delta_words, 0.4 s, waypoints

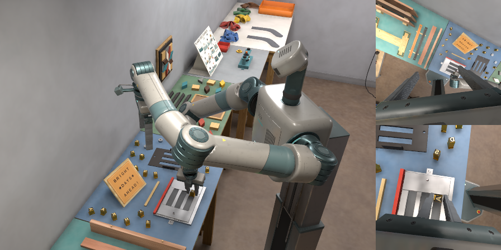R 62 1322 1313, 9 96 28, 95 0 -31, 32. L -132 815 1095, 0 100 0, -26 0 96, 128. Base. Camera 1359, 2 57 82, 100 -3 0

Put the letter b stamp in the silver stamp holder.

R up 22 away 2 tipaway 0 L right 0 tipaway 0 B500500500
